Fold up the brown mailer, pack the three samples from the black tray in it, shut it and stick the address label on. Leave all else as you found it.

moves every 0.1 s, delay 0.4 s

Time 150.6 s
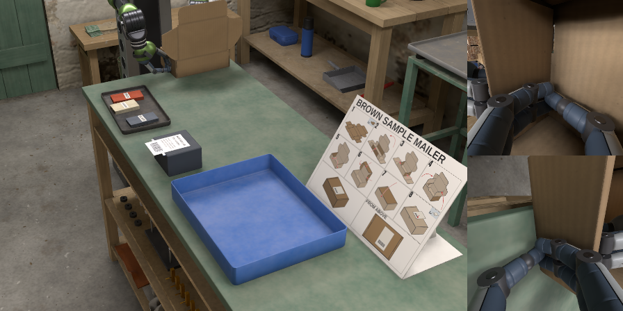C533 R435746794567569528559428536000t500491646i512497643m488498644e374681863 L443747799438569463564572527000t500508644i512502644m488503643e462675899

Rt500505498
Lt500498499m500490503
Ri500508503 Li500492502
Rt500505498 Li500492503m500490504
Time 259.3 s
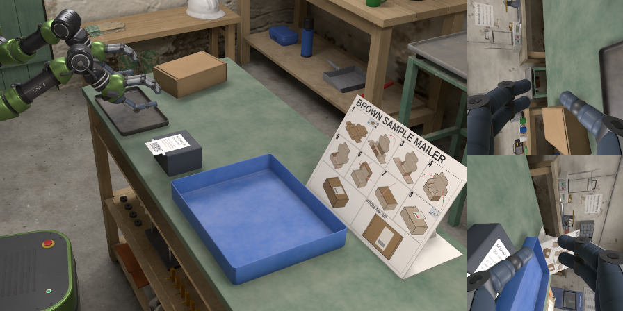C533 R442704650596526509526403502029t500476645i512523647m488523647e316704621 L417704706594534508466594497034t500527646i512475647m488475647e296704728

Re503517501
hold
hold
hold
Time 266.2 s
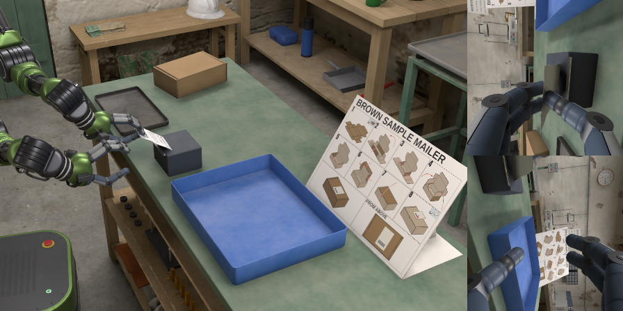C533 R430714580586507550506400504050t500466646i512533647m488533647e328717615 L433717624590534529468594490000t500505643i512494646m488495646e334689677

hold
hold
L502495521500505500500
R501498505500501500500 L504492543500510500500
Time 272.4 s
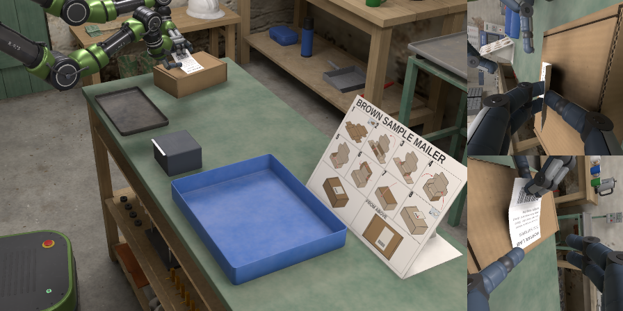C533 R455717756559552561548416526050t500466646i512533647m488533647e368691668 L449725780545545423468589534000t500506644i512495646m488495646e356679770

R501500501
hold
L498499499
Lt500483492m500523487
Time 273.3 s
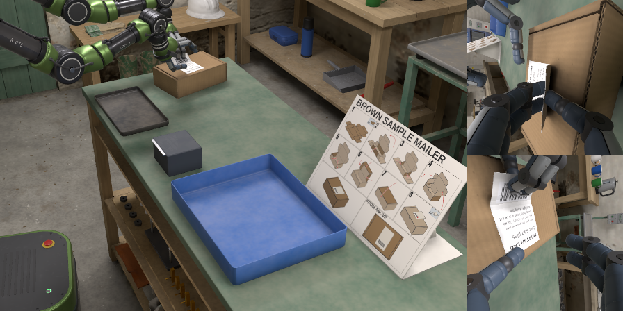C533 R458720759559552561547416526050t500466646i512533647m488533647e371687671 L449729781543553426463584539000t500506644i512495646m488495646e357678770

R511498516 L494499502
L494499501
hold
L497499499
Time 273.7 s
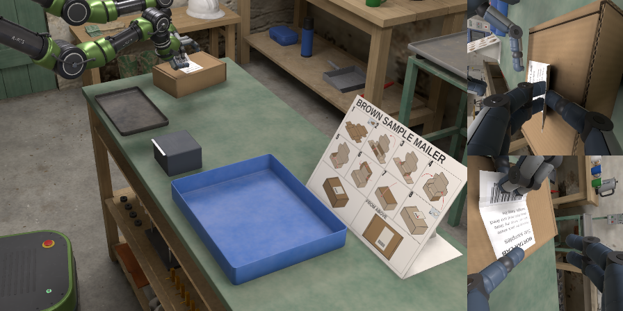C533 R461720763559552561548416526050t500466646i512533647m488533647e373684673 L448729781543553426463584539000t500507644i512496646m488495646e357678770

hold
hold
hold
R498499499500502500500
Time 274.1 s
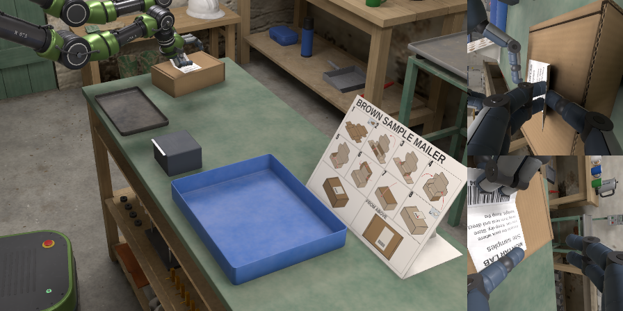C533 R463720766559553561548416526050t500466646i512533647m488533647e376678676 L447729782543553427463584539000t500507644i512496646m488495647e356679770

R497500500500503500500
R496505500500503500500
R497511500
R497516499 Lm500523486
R498517499
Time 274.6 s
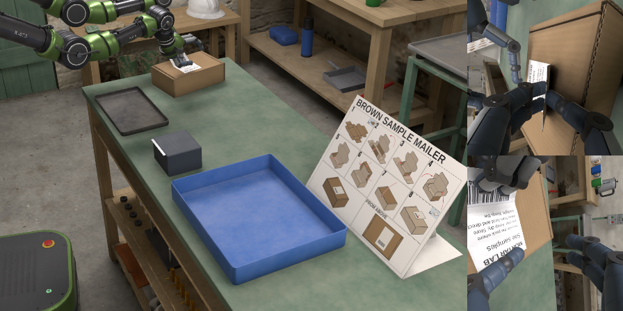C533 R463720766560552561548416526050t500466646i512533647m488533647e376678676 L447729782543553426463584539000t500507644i512496646m488495646e356679770

R498513499
hold
Rt500496501
Rt500493501
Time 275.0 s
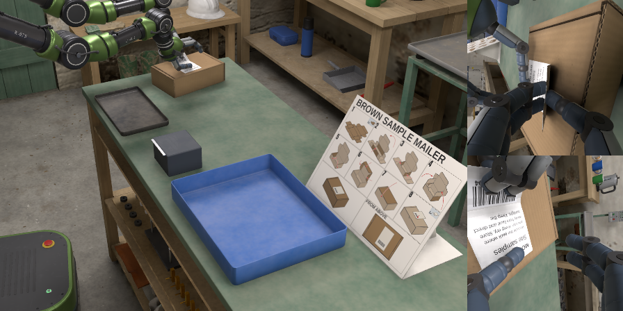C533 R463723767561553559548416525050t500466646i512533647m488533647e375678677 L447729782543553426463584539000t500507644i512496646m488495646e356679770

Rt500492502
Rt500490502
Rt500489502
Rt500488502
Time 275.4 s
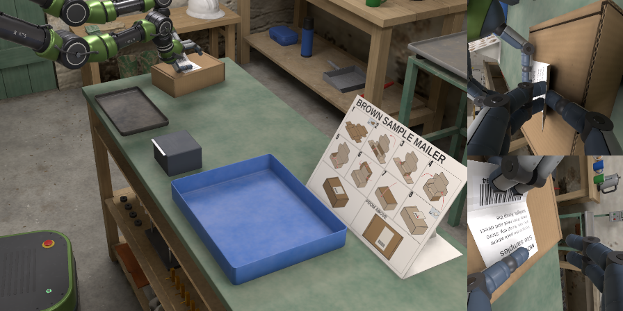C533 R462725767561553559548416525044t500472644i512533647m488533647e375678677 L447729782543553426464584539000t500507644i512496646m488496646e356679770

Rt500487502 Lt500491496i500513493m500512493
Rt500487502 Lt500500499i500501500m500501500
Rt500486502 Lt500502500i500499500m500499500
Rt500485501 Lt500503500i500497500m500497500
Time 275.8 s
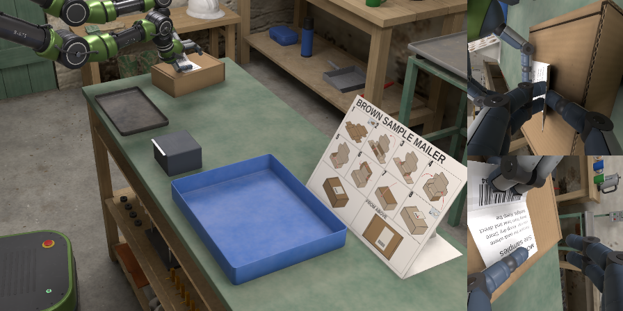C533 R462725767561553559548416525045t500471645i512533647m488533647e375678677 L447729782543553426464584539000t500507644i512496646m488496646e356679770

Rt500485501 Lt500504500i500496499m500496499
Rt500484501 Lt500509501i500490500m500490500
Lt500519500i500483500m500483500
Rt500484501 Lt500522501i500484501m500484501
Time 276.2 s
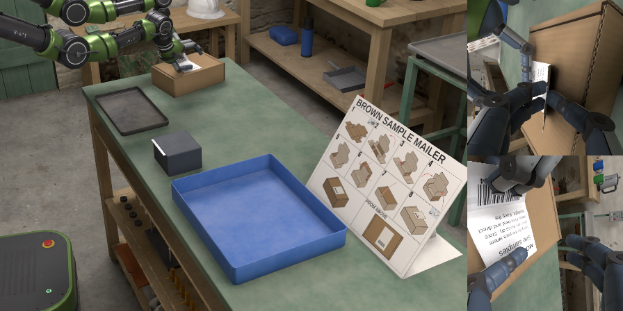C533 R462725767561553559548416525046t500470645i512533647m488533647e375677677 L447729782543553427463584539000t500509644i512495646m488494647e356679770

Lt500523500m500489500
Rt500484501 Lt500521501
Rt500484500 Lt500520501
Rt500484500 Lt500519501
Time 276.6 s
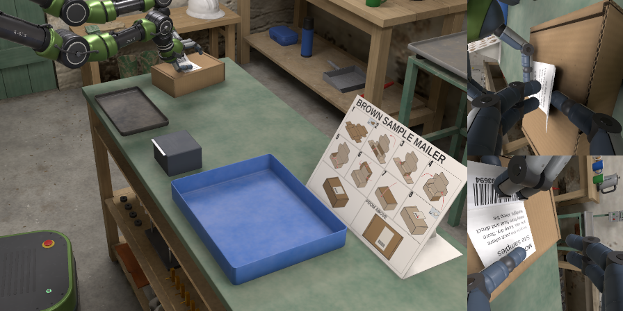C533 R463724767561552559548416525048t500468645i512533647m488533647e375677677 L447728782543553426464584539015t500516644i512484646m488483647e356679770

Rt500484500 L497505501t500518501i500499500
Rt500484500 L497504501t500518502
L498502500t500518502
L499499499
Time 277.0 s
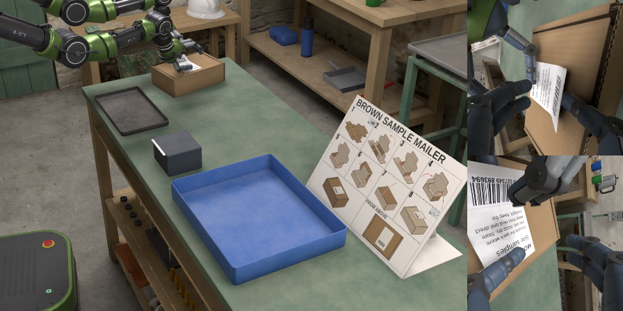C533 R463724767561552560548415524049t500467646i512533647m488533647e376677677 L447727781543553427464584540032t500525644i512476647m488476647e356679770

L500497498499500500500t500516502
Rt500484501 L501496497
L501496497t500512502
Lt500509501
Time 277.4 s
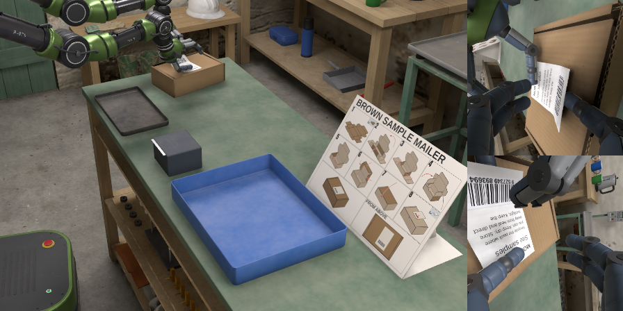C533 R463724767561552560548415524050t500466645i512533647m488533647e376677677 L447726781542553427463584540037t500529645i512475647m488475647e357679770

Lt500505501
Lt500503501
Lt500501501
Rt500484501 Lt500499500
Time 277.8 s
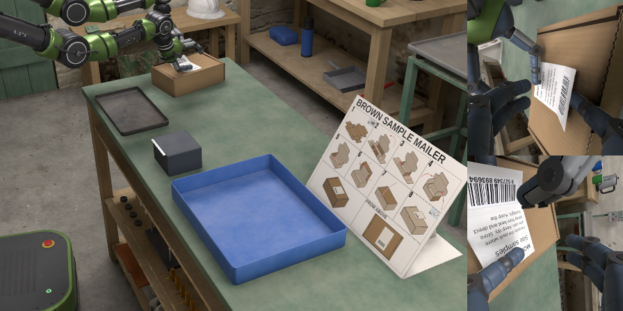C533 R463724767561552560548416524050t500466645i512533647m488533647e376677677 L448725781542553427463584540043t500536646i512475647m488475647e357679769

Lt500498500
Lt500496500
Lt500496500
L500499499t500495500
L499499501t500496499
L497499504t500496499
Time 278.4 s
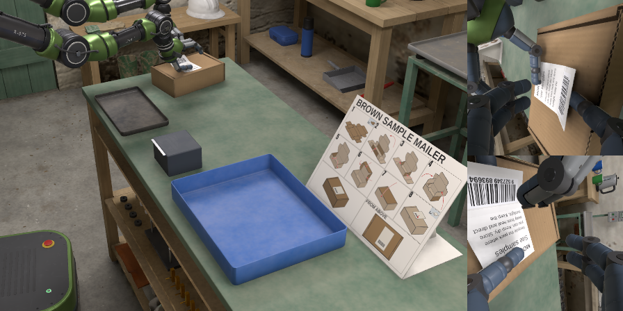C533 R463724767561552560548416525050t500466645i512533647m488533647e376677677 L448725781542553427463584540042t500535646i512475647m488475647e357679769

L495499507
L494498509t500496499
L494498510
L495497509t500496499
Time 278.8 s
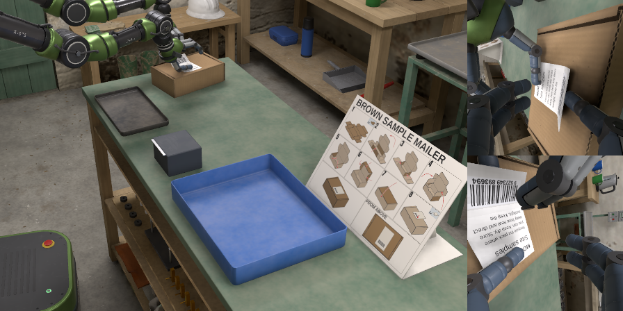C533 R463724767561552560548416525050t500466645i512533647m488533647e376677677 L448725781542553426463584540038t500530646i512475647m488475647e357679769

L497499504
hold
hold
hold
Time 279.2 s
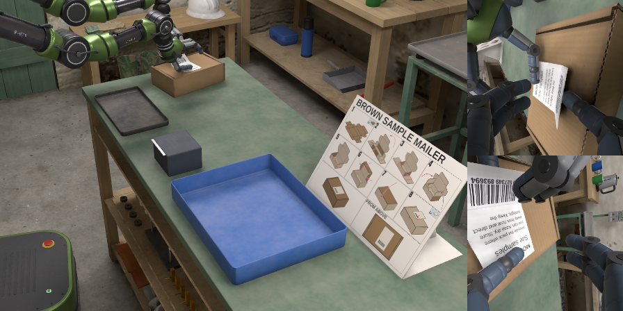C533 R463724767561552560548416524050t500466645i512533647m488533647e375677677 L446725783543553426464584539035t500527646i512475647m488475647e356679770

hold
R498497497 L489492512500499499500t500503500i500497500m500497500
R496488499 L478485524500497498500t500511500i500489500m500489500
R489486509 L468478534498494496500t500519500i500481500m500481500
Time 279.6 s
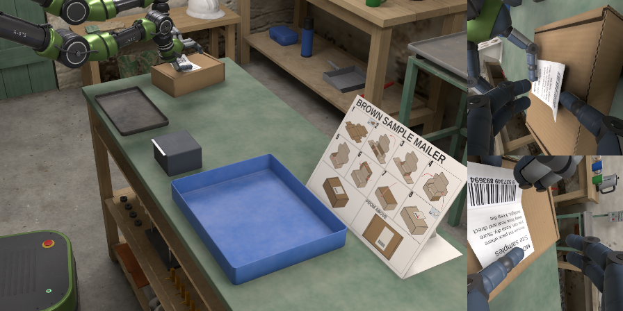C533 R463724767561552560548416524050t500466645i512533647m488533647e376677677 L446725784543553426463584539033t500526645i512475647m488475647e356678771

R481489519500501500500t500490501 L463474534497491493500t500525500i500475500m500475500
R480497521t500497500 L461473533496488491500t500528500i500472500m500472500
R484505515t500506500 L461473532496487490500t500525500i500471499m500471499
R492512507t500512499 L463473532495487490500t500524500i500479500m500479500
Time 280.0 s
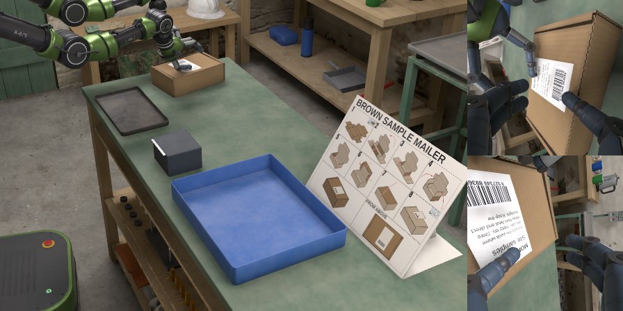C533 R463722767561553559548416525058t500458646i512533647m488533647e375677677 L442722789545552427464585539044t500532645i512470647m488470647e354680772

R496516502t500513499 L465474531495487490500
R499512499t500510499 L470477526496489491500i500492500m500492500
R499506499t500506499 L476482521497491493500
R499494499 L485489512
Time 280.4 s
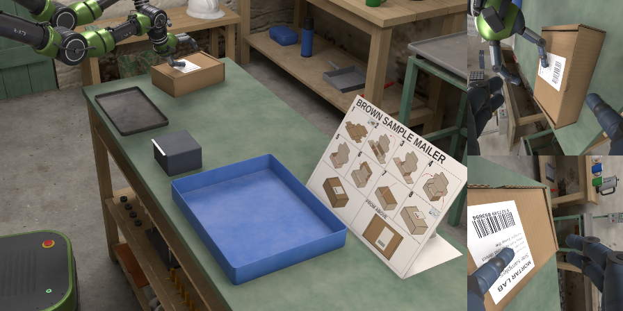C533 R457722774562552559548416524061t500455647i512533647m488533647e373677680 L430714801559544432468590531108t500563646i512437647m488438647e342689775

R497485501t500499500 L492495506
R490482510t500498501
R482486519t500497501
R481496521
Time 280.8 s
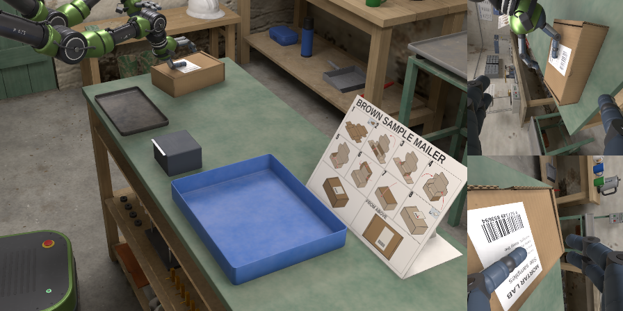C533 R456725774561553559549416524046t500469645i512533647m488533647e373676681 L421706810571535439473594523126t500575646i512426647m488426647e332694776

R485505516
R492512508
R495515502 L500499498
R497512499
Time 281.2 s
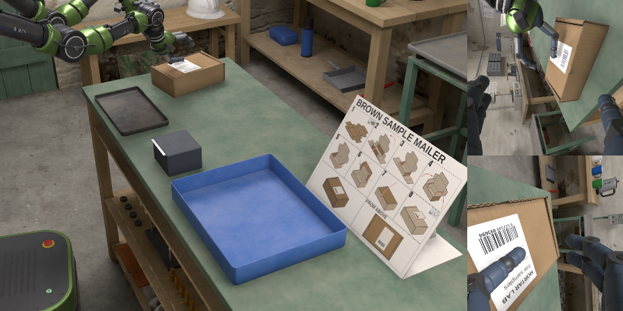C533 R453721778561553559549416524049t500467646i512533647m488533647e372675683 L420706811572535439474594522126t500575646i512426647m488426647e331695777

R498504498
R498493498
R498483498t500497500 L499499499
R494471490
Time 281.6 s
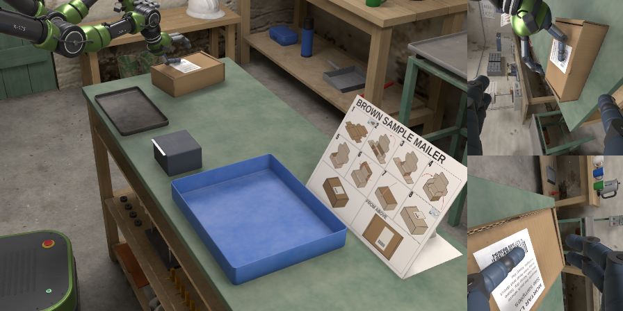C533 R451725782562553559549416524049t500467646i512533647m488533647e371673685 L419706811572534439474594522126t500575646i512426647m488426647e331695777

R491465481
R491473481
R494484487
hold
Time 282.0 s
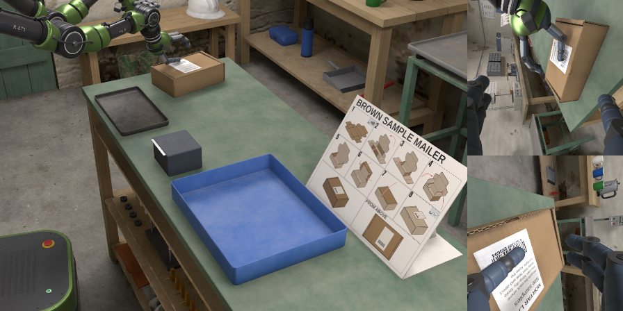C533 R450722782561553559549416524050t500466646i512533647m488533647e370673685 L420706811572535439474594522126t500575646i512426647m488426647e331695777

hold
R499499499
hold
R496494490500503499500t500492500i500508500m500508500
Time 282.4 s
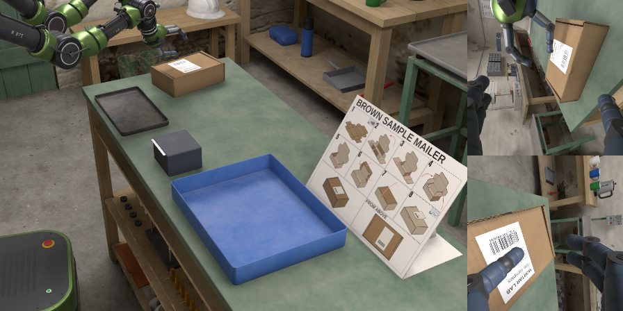C533 R448715777561552559549416524050t500465646i512533647m488533647e368680681 L419705811572535439474594522126t500575646i512426647m488426647e331695777

R490486475499509498500t500484500i500517500m500517500
R485480461499514497500t500476500i500524500m500524500
R482476452498517496500t500476500i500525500m500525500
R481478448498519495500t500476500i500526499m500526499
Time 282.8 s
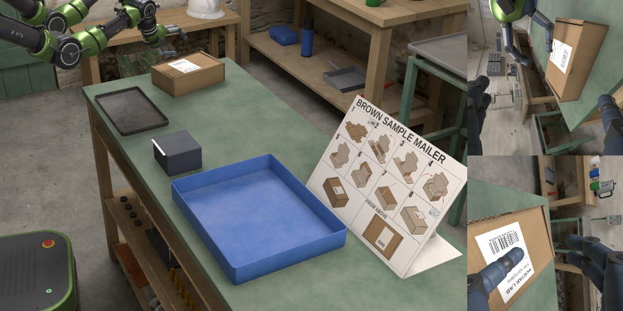C533 R448714777561553559549416524051t500465646i512533647m488533647e368680681 L420706811572534439474594522126t500575646i512426647m488426647e331695777

R481482446498520495500t500485500
R480487445498521495500t500489500i500512499m500512499
R480491445498521495500t500494500
R480493445497521494500t500496499
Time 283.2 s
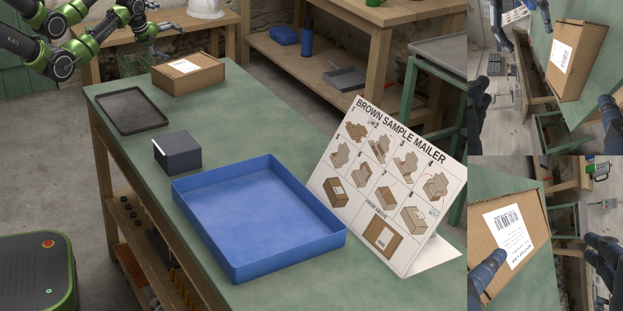C533 R444708765571551548549415518101t500440646i512558648m488558647e363689676 L419706811572534439474594522126t500575646i512426647m488426647e331695777

R481494444497521494500
R481494444497521495500
R481495444498521495500
R481495444498521495500
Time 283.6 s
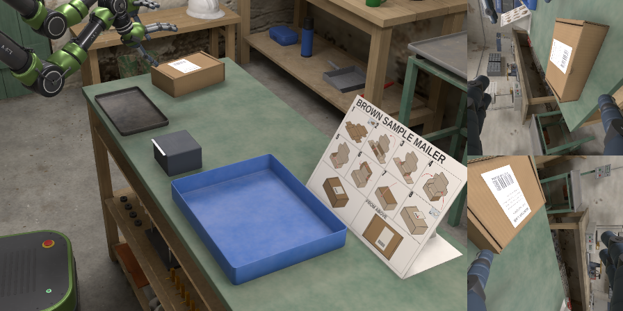C533 R438704747583548529547412509126t500426646i512574646m488574646e355698669 L420706811572534439474594522126t500575646i512426647m488426647e331695777

R480495445497521495500
R482495450497520495500
R485495458498516496500
R490497470499512497500
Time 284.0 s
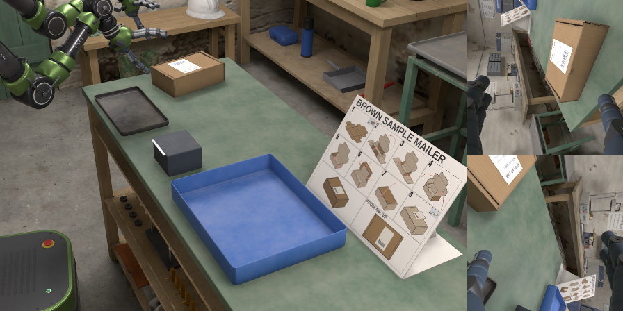C533 R432702728590543508543410501126t500425645i512574646m488574646e348704662 L419706811572534439474594522126t500575646i512426647m488426647e331695777

R494498483
hold
R499499497
hold
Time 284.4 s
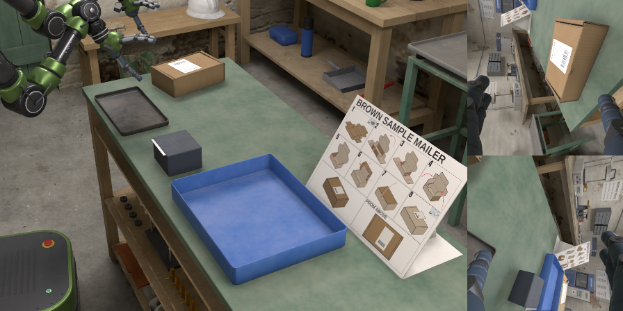C533 R427701712591539488538408495126t500425645i512574646m488574646e343709656 L419706811572534439474594522126t500575646i512426647m488426647e331694777

hold
hold
hold
hold
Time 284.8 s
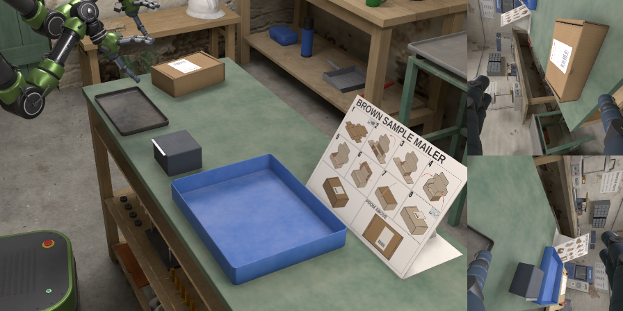C533 R426701709591538484537407493126t500425645i512574646m488574646e342709655 L420706811572535439474594522126t500575646i512426647m488426647e331694777

hold
hold
hold
hold
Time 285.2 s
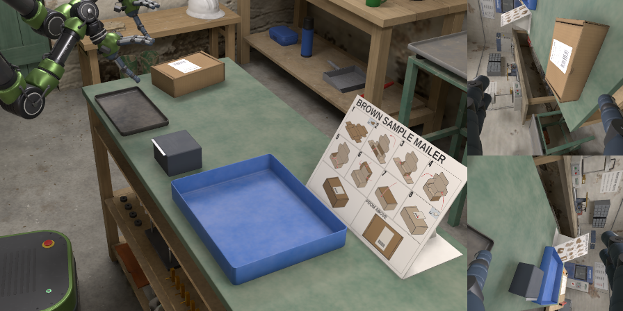C533 R426701709591538484537407493126t500425645i512574646m488574646e342709655 L420706811572535439474594522126t500575646i512426647m488426647e331694777

hold
